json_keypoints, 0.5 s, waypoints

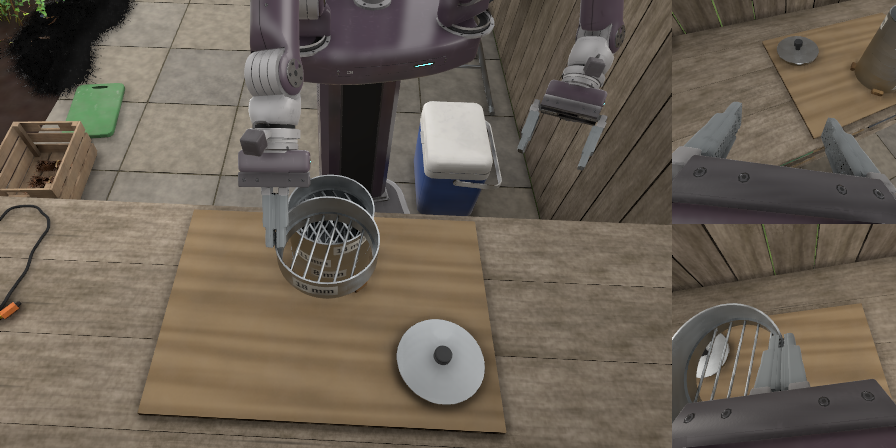R 609 -302 265, 71 -14 -69, -19 -98 1, 4. L 478 205 207, 66 -49 -57, -67 -73 -14, 94. Camera 994 -293 826, -57 11 -81, 19 98 1
{"right": {"points": [523.7, -285.3, 347.7, 611.1, -290.4, 264.8, 606.7, -313.8, 264.9]}, "left": {"points": [399.5, 264.5, 275.4, 440.1, 163.7, 199.0, 516.3, 247.1, 214.5]}}

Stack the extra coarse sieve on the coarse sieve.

{"right": {"points": [415.6, -243.5, 349.7, 499.5, -265.7, 266.2, 492.3, -284.3, 266.3]}, "left": {"points": [399.6, 264.7, 275.3, 440.2, 163.8, 199.0, 516.3, 247.3, 214.3]}}
